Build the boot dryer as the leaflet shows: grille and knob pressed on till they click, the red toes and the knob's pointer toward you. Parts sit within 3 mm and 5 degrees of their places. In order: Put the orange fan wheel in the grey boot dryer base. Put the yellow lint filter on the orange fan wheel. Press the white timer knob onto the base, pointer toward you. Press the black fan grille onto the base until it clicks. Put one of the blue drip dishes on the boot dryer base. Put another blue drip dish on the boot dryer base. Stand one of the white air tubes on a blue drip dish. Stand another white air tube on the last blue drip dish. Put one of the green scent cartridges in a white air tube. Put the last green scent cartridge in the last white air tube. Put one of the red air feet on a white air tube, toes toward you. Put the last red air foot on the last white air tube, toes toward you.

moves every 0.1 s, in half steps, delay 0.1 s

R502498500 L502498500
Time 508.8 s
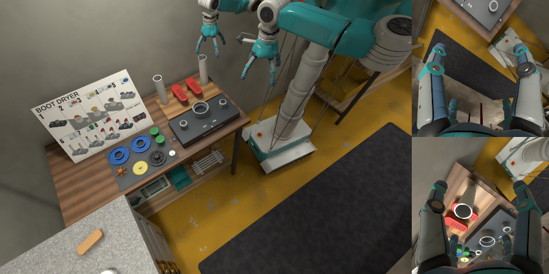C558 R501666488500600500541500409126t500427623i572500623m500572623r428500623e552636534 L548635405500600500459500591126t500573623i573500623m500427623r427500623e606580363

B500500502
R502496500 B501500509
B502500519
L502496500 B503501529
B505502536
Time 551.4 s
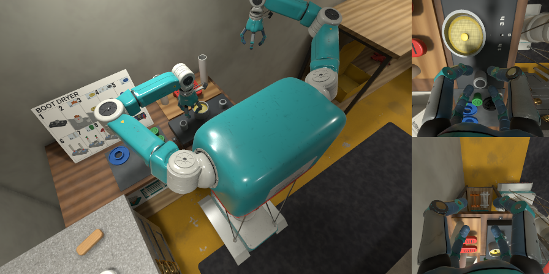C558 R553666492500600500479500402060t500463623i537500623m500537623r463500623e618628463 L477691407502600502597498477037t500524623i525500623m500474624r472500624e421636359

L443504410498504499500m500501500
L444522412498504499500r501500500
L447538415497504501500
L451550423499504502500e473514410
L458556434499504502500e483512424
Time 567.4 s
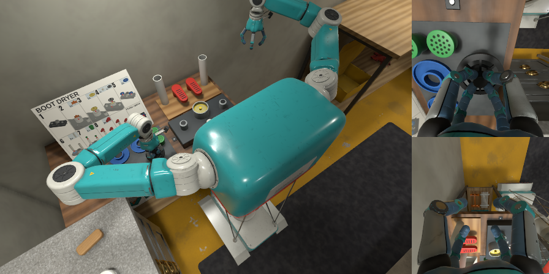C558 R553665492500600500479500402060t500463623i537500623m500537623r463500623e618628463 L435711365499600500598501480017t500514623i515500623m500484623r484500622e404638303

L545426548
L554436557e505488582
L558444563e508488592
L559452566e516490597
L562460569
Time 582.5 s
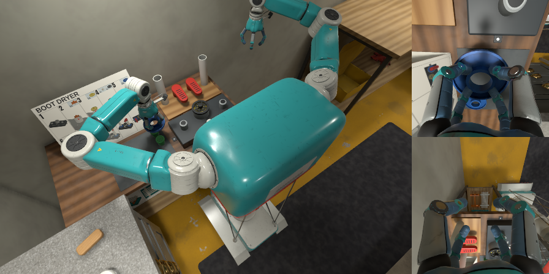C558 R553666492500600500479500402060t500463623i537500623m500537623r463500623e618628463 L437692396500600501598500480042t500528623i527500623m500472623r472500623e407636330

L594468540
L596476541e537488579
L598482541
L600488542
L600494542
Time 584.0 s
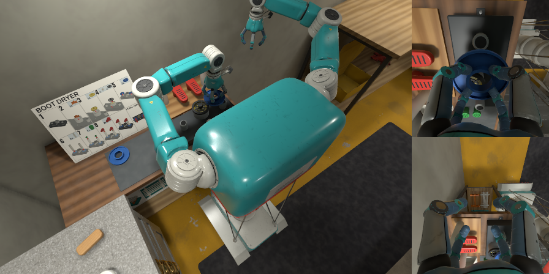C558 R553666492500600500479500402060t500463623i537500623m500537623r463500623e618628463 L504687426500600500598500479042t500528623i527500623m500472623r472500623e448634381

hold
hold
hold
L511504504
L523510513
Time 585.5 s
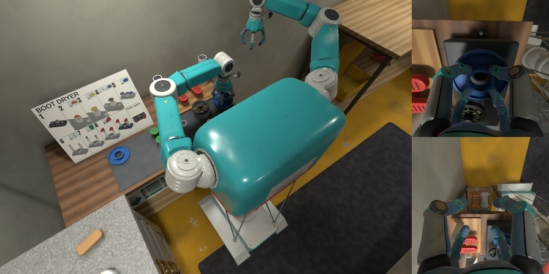C558 R553666492500600500479500402060t500463623i537500623m500537623r463500623e618628463 L515700432500600500598500480042t500528623i527500623m500472623r472500623e460641385

hold
hold
hold
L501500498
L501504498500502500500
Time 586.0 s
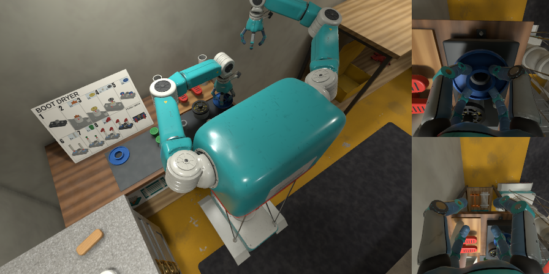C558 R553666492500600500479500402060t500463623i537500623m500537623r463500623e618628463 L515701432500600500598500480042t500528623i527500623m500472623r472500623e460641385

L501506498
L500506500
L500508500
L501508498
L501508498500500500500
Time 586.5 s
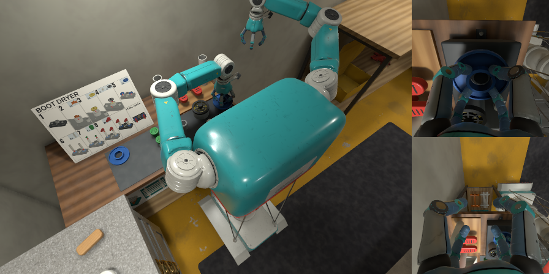C558 R553665492500600500479500402060t500463623i537500623m500537623r463500623e618628463 L515703432500600500598500479042t500528623i527500623m500472623r472500623e461642385

L501508498
L501508498
L501508498
L501506498
L500506500
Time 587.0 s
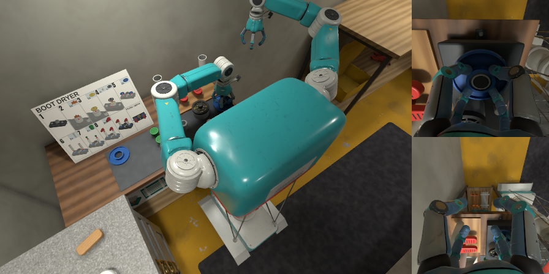C558 R553666492500600500479500402060t500463623i537500623m500537623r463500623e618628463 L515706432500600500598500479042t500528623i527500623m500472623r472500623e461644385

L500506500
L501508498i477501490m499522490r523501490
L501508498
L500508500
L500508500
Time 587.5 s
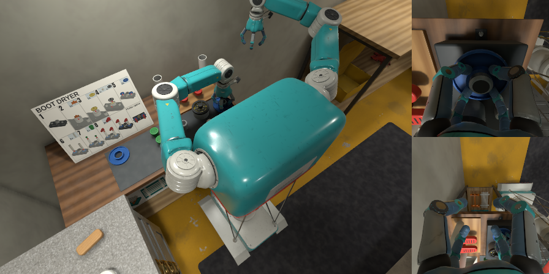C558 R553666492500600500479500402060t500463623i537500623m500537623r463500623e618628463 L515709432500600500598500479042t500528623i527500623m500472623r472500622e461645385

L501508498i478501490m499522491r523501490
L500508500
L500506500
L501504498
hold
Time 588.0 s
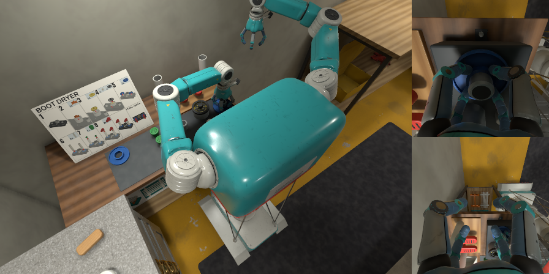C558 R553665492500600500479500402060t500463623i537500623m500537623r463500623e618628463 L515712432500600500598499479042t500528623i527500623m500472623r472500622e461647385

hold
hold
Lt500492497i488501496m499512496r512501496
Lt500501500i499500500m500501500r501500500
Lt500502500i501500500m500499500r499500500
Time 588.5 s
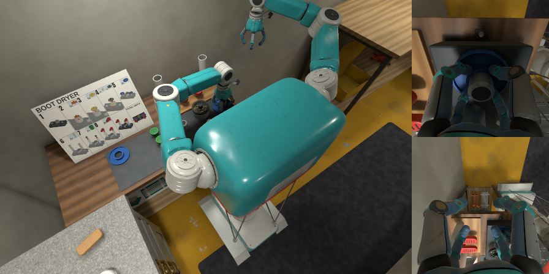C558 R553666492500600500479500402060t500463623i537500623m500537623r463500623e618628463 L515712432501600500598499479042t500528623i527500623m500472623r472500622e461647385

Lt500503500i502500500m500497500r498500500
Lt500503500i503500500m500497500r497500500
Lt500507500i509500500m500492500r492500500
Lm500493500
Lt500505500i509500500r495500500
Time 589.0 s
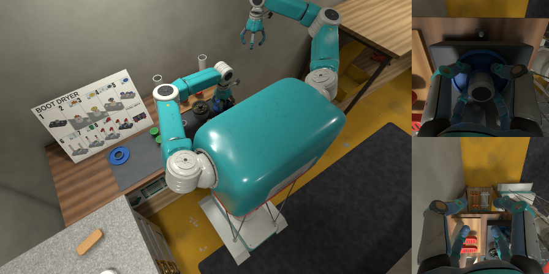C558 R553666492500600500479500402060t500463623i537500623m500537623r463500623e618628463 L515712432500600500598500479051t500533623i531500623m500468623r467500623e461647385

Li506500500
Li505500500
L503486499
L503466499i499500500
L499444497
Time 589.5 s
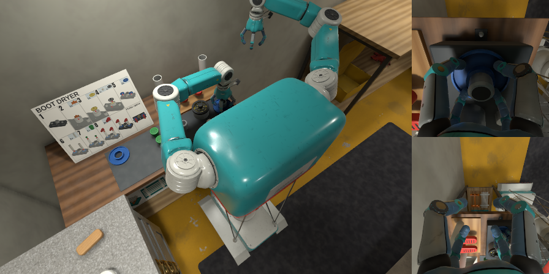C558 R553666492500600500479500402060t500463623i537500623m500537623r463500623e618628463 L515711432500600500598500479062t500537623i540500623m500462623r462500623e461646385

L494426494
L476418485i498500500
L453420472
L431432462
L416448455
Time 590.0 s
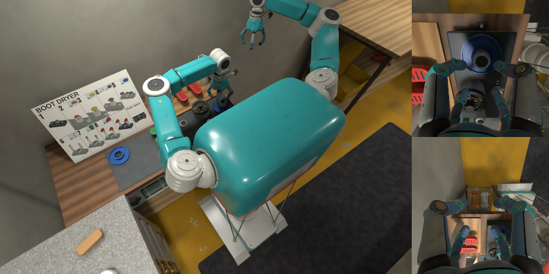C558 R553666492499600500479500402060t500463623i537500623m500537623r463500623e618628463 L511694431500600500598500479062t500538623i538500623m500462623r462500623e454636383

L409464451498500499500
L405474451
L403484450
L404494449
L404504449
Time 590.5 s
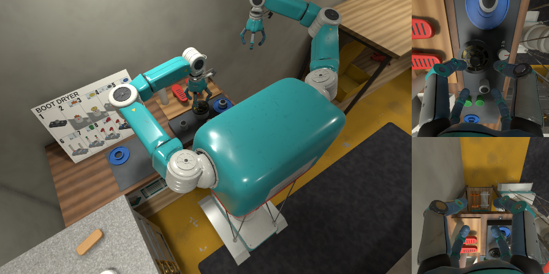C558 R553666492499600500479500402060t500463623i537500623m500537623r463500623e618628463 L484683417501600500598500479062t500538623i538500623m500462623r462500623e430631368

L403508450
L405512451
L405518451
L405520451
L407522452
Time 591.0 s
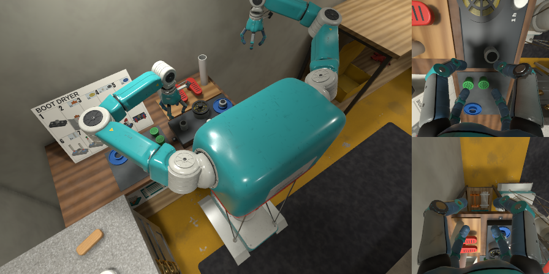C558 R553666492499600500479500402060t500463623i537500623m500537623r463500623e618628463 L456687403500600500598500479062t500538623i538500623m500462623r462500623e413633346

L407524452500500500500
L406526454
L406528454
L407530452
L407530452500500500500
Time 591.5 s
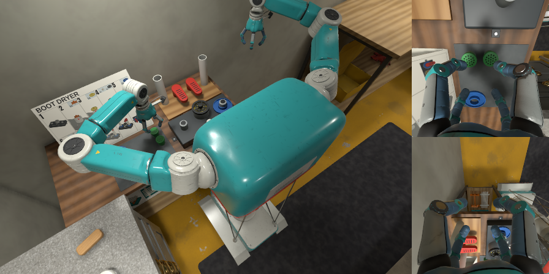C558 R553665492500600500479500402060t500463623i537500623m500537623r463500623e618628463 L433694392500600500598500479062t500538623i538500623m500462623r462500623e405635323

L406528454
L408528454
L409530452502498501500
L412528454
L423524460
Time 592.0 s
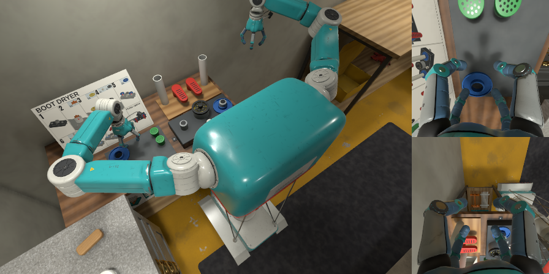C558 R553666492500600500479500402060t500463623i537500623m500537623r463500623e618628463 L407703379500600500598500479062t500538623i538500623m500462623r462500623e404636306

L437518469
L452514474e499496491
L470508483e501496496
L487500493
hold
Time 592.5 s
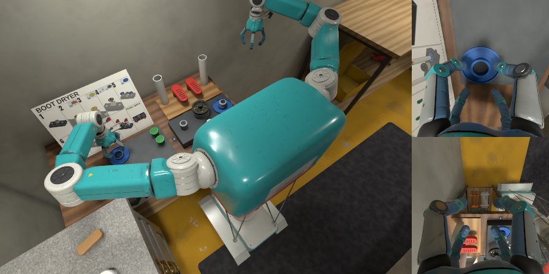C558 R553665492500600500479500402060t500463623i537500623m500537623r463500623e618628463 L388709370500600500598500480062t500538623i538500623m500462623r462500623e405636301

hold
hold
L501510498
L501524496
L500536494
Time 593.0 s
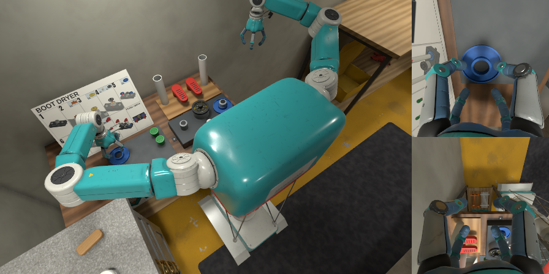C558 R553665492500600500479500402060t500463623i537500623m500537623r463500623e618628463 L387710369500600500598500480062t500538623i538500623m500462623r462500623e405637301

L500542494
L499538496502500501500
L499532497
L500524500
L503514499
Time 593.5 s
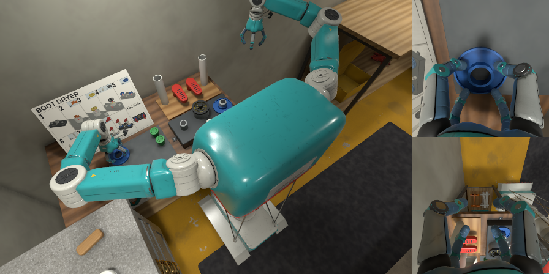C558 R553665492500600500479500402060t500463623i537500623m500537623r463500623e618628463 L387721368500600500598500480062t500538623i538500623m500462623r462500623e404642302

L501506498
L501500498
hold
hold
Lt500495500i495500500m500505500r505500500
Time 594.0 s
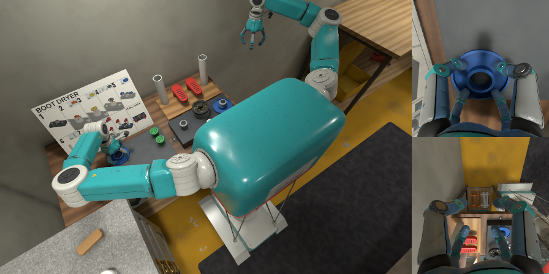C558 R553666492500600500479500402060t500463623i537500623m500537623r463500623e618628463 L387723368500600500598500480062t500538623i538500623m500462623r462500623e404643303

hold
Li495500500m500505500
Lt500495500i495500500m500505500r505500500
Lt500495500i495500500m500505500r505500500
Li495500500m500505500
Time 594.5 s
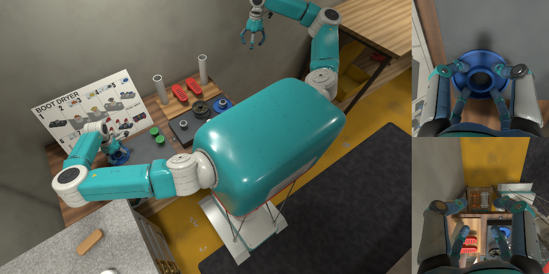C558 R553666492500600500479500402060t500463623i537500623m500537623r463500623e618628463 L387723368500600500598500480051t500532623i533500623m500468623r467500623e404643303

Lt500495500i495500500m500505500r505500500
Lt500501500i495500500m500500499r499500500
Lt500494498i492500497m500508497r508500497
Lt500488495i483500493m500517493r517500493
Lt500483493i477500489m500524490r525500489
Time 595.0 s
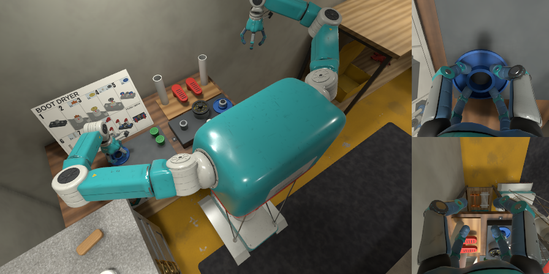C558 R553666492500600500479500402060t500463623i537500623m500537623r463500623e618628463 L387723368500600500598500480045t500529623i528500624m500471623r470500623e404643303

Lr524500491
L503490499i479500491r523500491
L503476499m500522491
L504460499
L512446502
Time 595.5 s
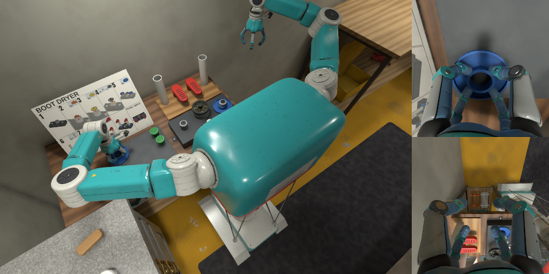C558 R553666492500600500479500402060t500463623i537500623m500537623r463500623e618628463 L387722368500600500598500480042t500528622i527500622m500472622r471500622e404642302

L531440509
L555442518
L576450525
L584460528
L587466531498502499500
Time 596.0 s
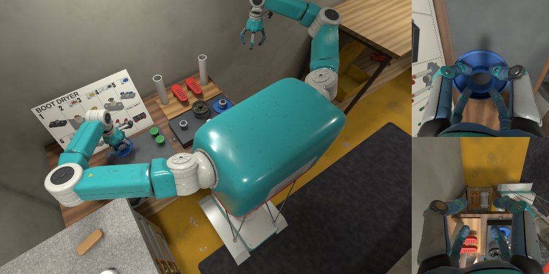C558 R553666492500600500479500402060t500463623i537500623m500537623r463500623e618628463 L398707372499600501598501480042t500528622i527500622m500472622r471500622e404636302

L589468532
L589468530
L589468530e500494549
L589468530
L587468529
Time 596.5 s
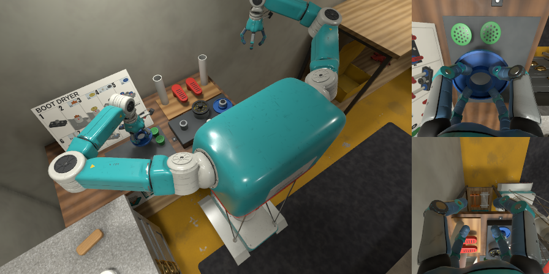C558 R553665492500600500479500402060t500463623i537500623m500537623r463500623e618628463 L422699382499600500598501479042t500528622i527500622m500472622r471500622e404635312

L587468529
L587466529m499522491
L584468528m499522491
L573472526498500499500m499522491
L560478522m499522491
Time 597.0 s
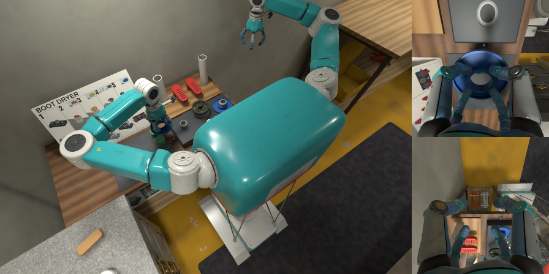C558 R553666492500600500479500402060t500463623i537500623m500537623r463500623e618628463 L444691389500600501598500479042t500528622i527500622m500472622r471500622e407635329

L546482514500500500500m499522491
L529486508m498522491
L514492503m498522491
Lm498522491
Lm498522491
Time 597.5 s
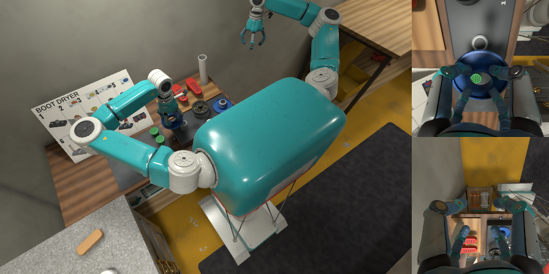C558 R553666492500600500479500402060t500463623i537500623m500537623r463500623e618628463 L457687394500600500598500479042t500528622i527500622m500472622r471500622e410634339

Lm498522491
Lm498522491
L501498498m498522491
Lm498522491
L501498498m498522491
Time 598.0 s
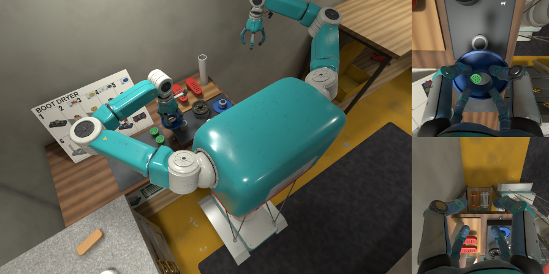C558 R553666492500600500479500402060t500463623i537500623m500537623r463500623e618628463 L457687394500600500598500479042t500528622i527500622m500472622r471500622e410634339

Lm498522491
Lm498522491
Lm498522492
L503498499m498522492
L514506507m498522491
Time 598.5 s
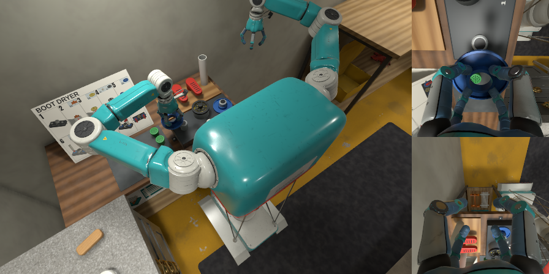C558 R553666492500600500479500402060t500463623i537500623m500537623r463500623e618628463 L457687394500600500598500479042t500528622i527500622m500472622r471500622e410634339

L527516518m498522491
L537526526m498522491
L541536527m497522491e524518547
L531540520m497522491
L516538508m497522491
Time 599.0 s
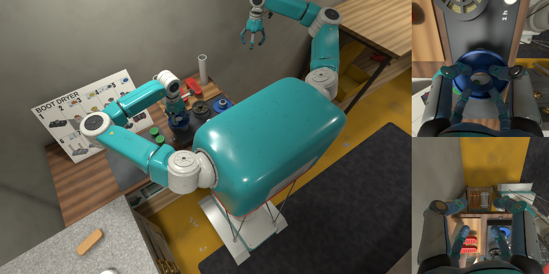C558 R553666492500600500479500402060t500463623i537500623m500537623r463500623e618628463 L463692399500600500598500479042t500528622i527500622m500472623r471500622e414638348

L506530502m497522491
L503518499m497522491
Lm497522491
L501500498m497522491
Lm497522491
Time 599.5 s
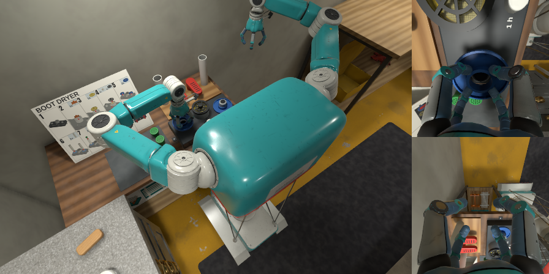C558 R553666492500600500479500402060t500463623i537500623m500537623r463500623e618628463 L467701401500600500598500479042t500528622i527500622m500472623r471500622e415642350

Lm497522491
Lm497522491
L501500498501500503500m497522491
L503504499m497522491
L503506499m497522491
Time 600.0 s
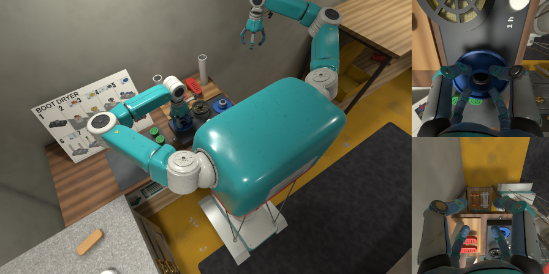C558 R553666492500600500479500402060t500463623i537500623m500537623r463500623e618628463 L466701401500600500598500479042t500528622i527500622m500472623r471500622e415642350

L501508498m497522491
L501508498m497522491
L501508498m496522491r523501490
L501508498m496522491
L501508498m496522491
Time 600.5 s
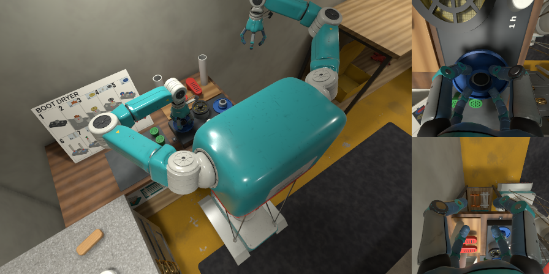C558 R553666492500600500479500402060t500463623i537500623m500537623r463500623e618628463 L467704401500600501598501479042t500528622i527500622m500472623r471500622e416643350

L501506498m496522491
L501506498m496522491
L501508498m496522491
L501508498i479501491m496522491
L500508500m496522491
